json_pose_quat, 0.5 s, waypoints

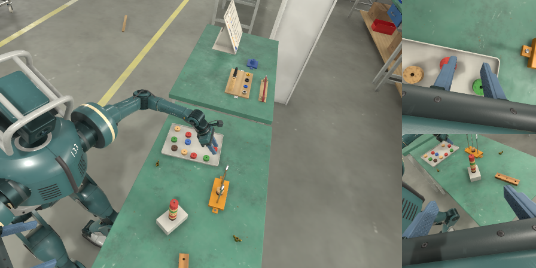R 303 -199 354, 29 82 -50, 95 -31 4, 110. L 429 579 56, 52 18 -83, 33 -95 0, 41. Base. Camera 683 -264 1045, -26 64 -72, 86 50 14
{"right": {"position": [0.303, -0.199, 0.354], "rotation": [0.280, -0.697, -0.515, -0.413], "gripper": 0.110}, "left": {"position": [0.429, 0.579, 0.056], "rotation": [0.046, -0.944, -0.159, -0.286], "gripper": 0.041}, "base": [0.000, 0.000, 0.000]}

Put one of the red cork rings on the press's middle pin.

{"left": {"position": [0.415, 0.613, 0.055], "rotation": [0.049, -0.945, -0.162, -0.280]}}
